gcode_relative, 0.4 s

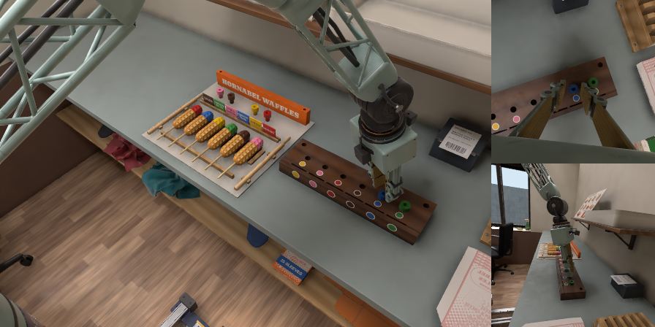R 901 -422 865, 25 -12 -96, -44 -90 0, 40. Camera 252 -576 1622, 48 47 -74, 65 -76 -7

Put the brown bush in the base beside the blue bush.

G91 G1 X8.8 Y67.7 Z45.0 A0.1 B0.2 C4.7 S40.0
